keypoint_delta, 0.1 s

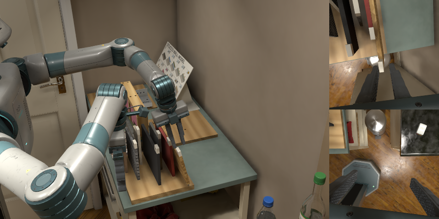R -161 767 943, 0 100 0, 15 0 -99, 128. L 21 895 1268, 20 98 7, 93 -21 31, 26. Base. Camera 1146, -2 51 86, 100 4 0

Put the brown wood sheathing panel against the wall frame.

R500500500500500500500500500 L499515500502499498502499499 B500500500
